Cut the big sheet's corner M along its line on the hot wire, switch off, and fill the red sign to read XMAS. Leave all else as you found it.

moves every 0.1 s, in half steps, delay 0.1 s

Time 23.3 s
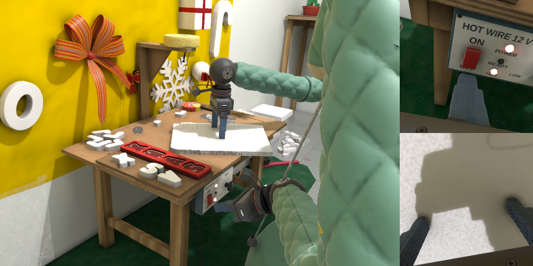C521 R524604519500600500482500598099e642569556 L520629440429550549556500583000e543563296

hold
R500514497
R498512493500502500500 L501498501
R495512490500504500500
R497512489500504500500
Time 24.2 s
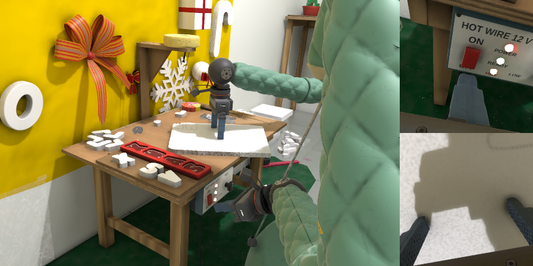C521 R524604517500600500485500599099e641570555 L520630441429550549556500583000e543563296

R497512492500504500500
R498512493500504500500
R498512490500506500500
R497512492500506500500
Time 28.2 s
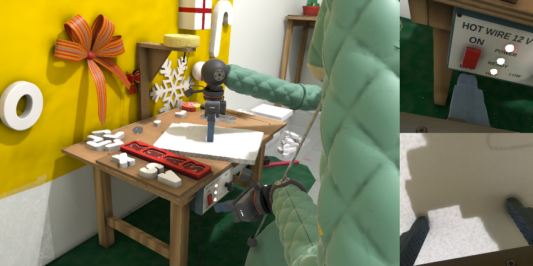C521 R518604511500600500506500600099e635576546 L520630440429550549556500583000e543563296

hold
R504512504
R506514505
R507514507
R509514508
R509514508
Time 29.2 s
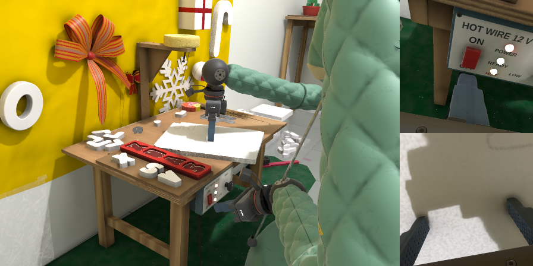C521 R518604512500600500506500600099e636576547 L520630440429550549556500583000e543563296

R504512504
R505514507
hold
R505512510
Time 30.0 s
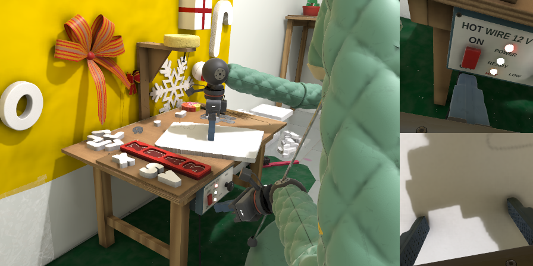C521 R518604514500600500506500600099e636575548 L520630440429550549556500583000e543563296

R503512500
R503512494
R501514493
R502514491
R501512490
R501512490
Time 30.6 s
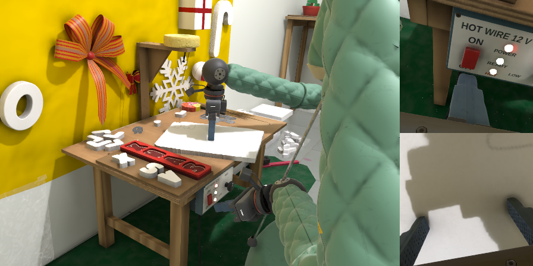C521 R518604514500600500506500600099e636575547 L520629441429550549556500583000e543563296

R500514492
R500514494
R498512493
R498512493
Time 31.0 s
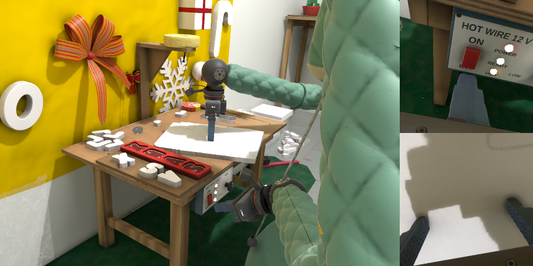C521 R518604513500600500506500600099e635575547 L520629441429550549556500583000e543563296

R498514493
R497514494
R495514493
R495512493
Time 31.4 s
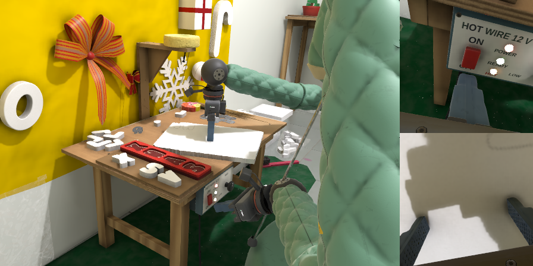C521 R518604512500600500506500600099e635576547 L520629441429550549556500583000e543563296

R496512496
R496514496
R494514497
R494514500
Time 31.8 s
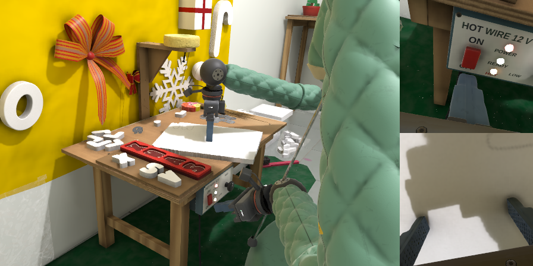C521 R517604512500600500506500600099e634576546 L520629440429550549556500583000e543563296

R494512500
R494512503
hold
R499514504
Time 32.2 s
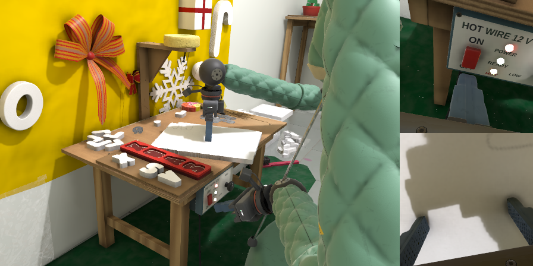C521 R516604512500600500506500600099e633576546 L520630440429550549556500583000e543563296

R499512504
R499512507
hold
R500514508
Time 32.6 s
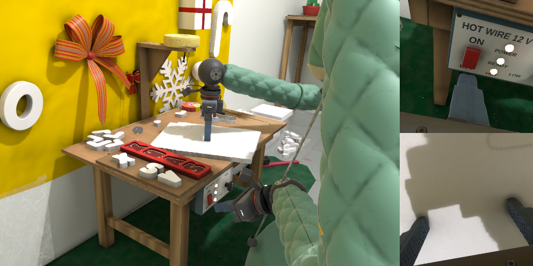C521 R515604512500600500506500600099e633576546 L520629440429550549556500583000e543563296

R500512508
R502512510
hold
R505512507
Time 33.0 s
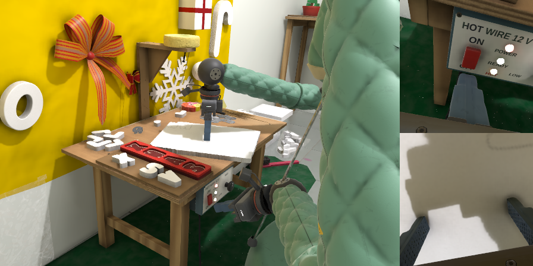C521 R515604513500600500506500600099e633576547 L520630440429550549556500583000e543563296

R503512508
R503514508
R503512506
R503512508
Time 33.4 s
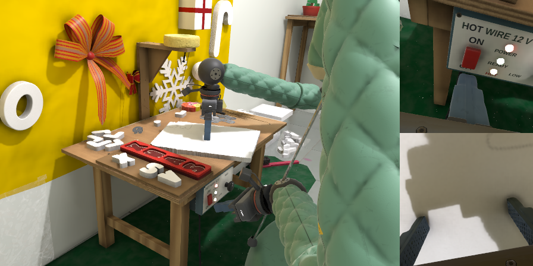C521 R515604514500600500506500600099e633575547 L520629440429550549556500583000e543563296

hold
R503514508
R503512508
R505512510
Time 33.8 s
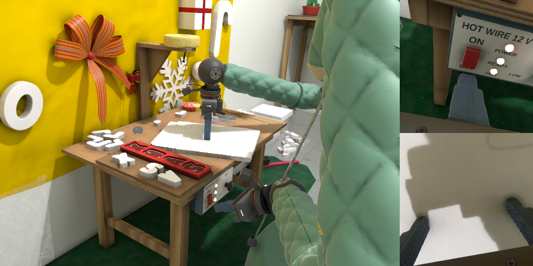C521 R515604515500600500506500600099e633575548 L520630440429550549556500583000e543563296

R505514507
R505512507
R506512508
R505514510
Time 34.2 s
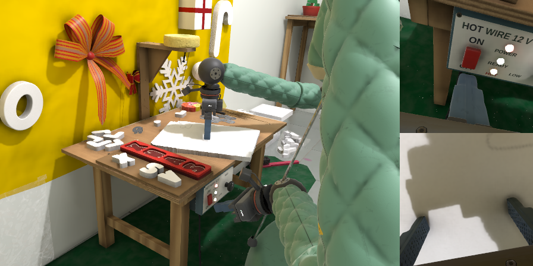C521 R515604516500600500506500600098e634575548 L520630440429550549556500583000e543563296

hold
R503512508
R505512507
hold
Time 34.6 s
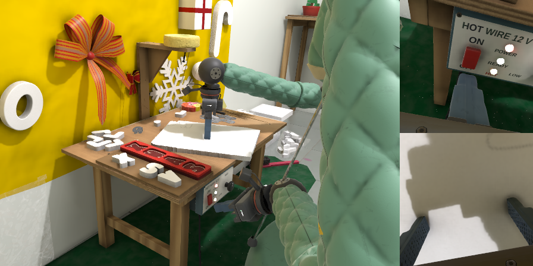C521 R515604517500600500506500600098e634575548 L520630440429550549556500583000e543563296

hold
hold
R505514507
hold
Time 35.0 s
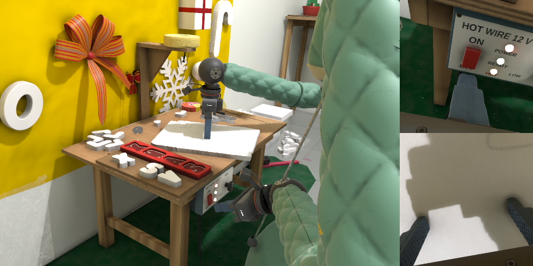C521 R515604517500600500506500600098e634575549 L520630440429550549556500583000e543563296

R505514510
R503512508
R505512510
R505514507
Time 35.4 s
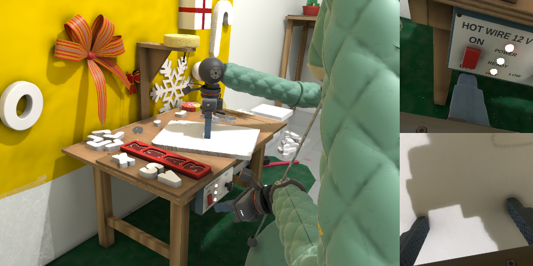C521 R515604518500600500506500600098e634574549 L520630440429550549556500583000e543563296

hold
R506512508
R505512507
R503514508
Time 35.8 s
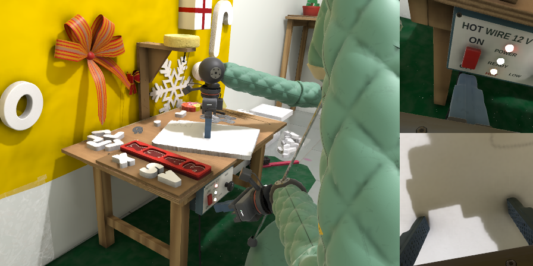C521 R516604519500600500506500600098e635574549 L520630440429550549556500583000e543563296

R503514506
R505514507
R503512508
R505514510
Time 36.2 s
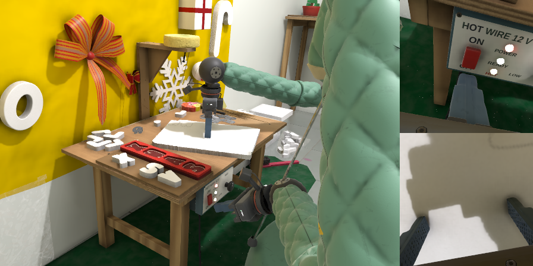C521 R516604519500600500506500600098e635574550 L520630440429550549556500583000e543563296

hold
R503512508
R503512508
R505514510
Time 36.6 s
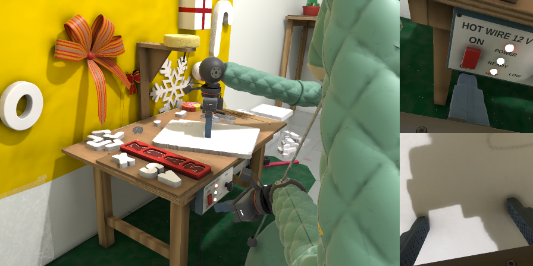C521 R516604520500600500506500600098e635573550 L520630440429550549556500583000e543563296

R504514504
R505514507
hold
R505512510
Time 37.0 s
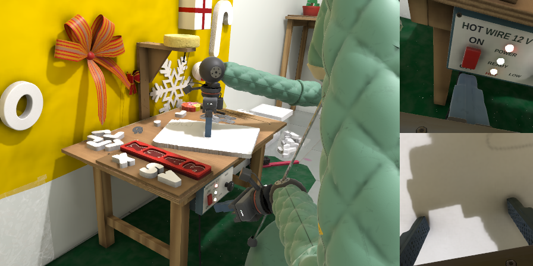C521 R516604521500600500506500600098e635573551 L520629440429550549556500583000e543563296

hold
R505514510
hold
R505514507
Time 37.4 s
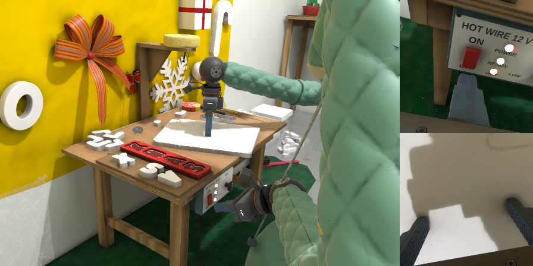C521 R516604522500600500506500600098e636573551 L520630441429550549556500583000e543563296

R505512510
R505514510
R505514507
R506514505
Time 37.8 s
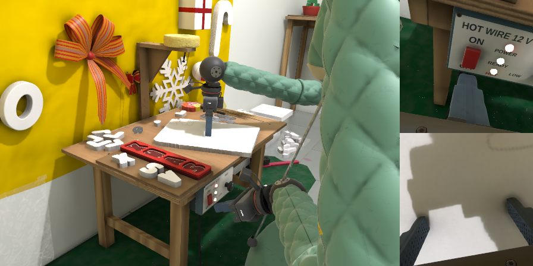C521 R516604523500600500506500600098e636573552 L520630440429550549556500583000e543563296

R505512507
R506512508
R506514508
R506514508
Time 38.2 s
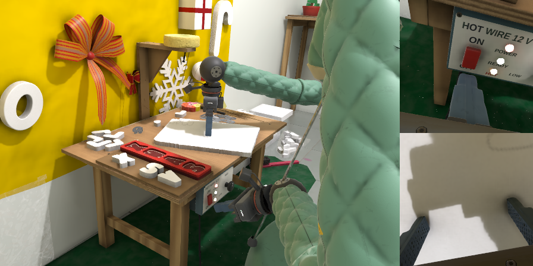C521 R516604524500600500506500600098e636572552 L520630440429550549556500583000e543563296

hold
hold
hold
hold
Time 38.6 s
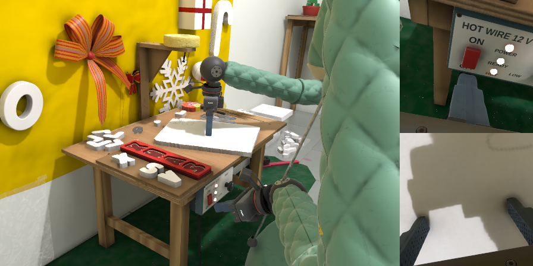C521 R517604524500600500506500600098e637572552 L520630440429550549556500583000e543563296

R506514505
R506514508
R507514510
hold
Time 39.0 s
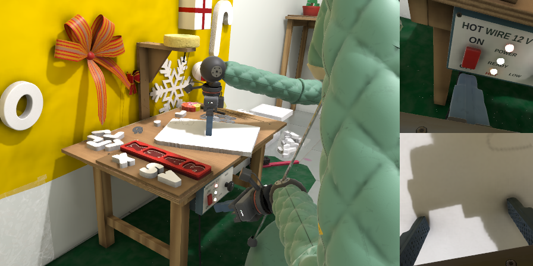C521 R517604525500600500506500600098e637572552 L520630440429550549556500583000e543563296

R507514507
R507514507
R509514508
R507514504
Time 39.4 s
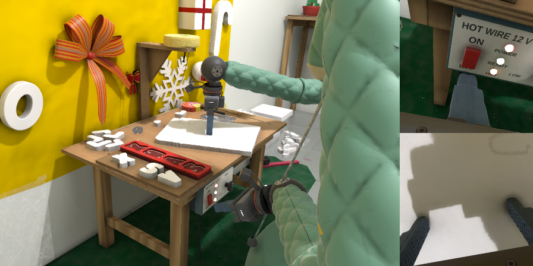C521 R517604526500600500506500600098e638572553 L520630441429550549556500583000e543563296

R509514505
R510514504
R510514504
R510514504
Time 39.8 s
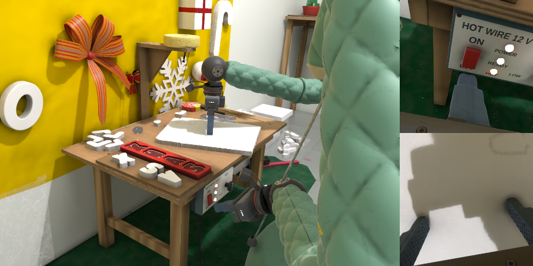C521 R518604527500600500506500600098e638571553 L520630440429550549556500583000e543563296

R510514504
R511514502
R513514501
hold
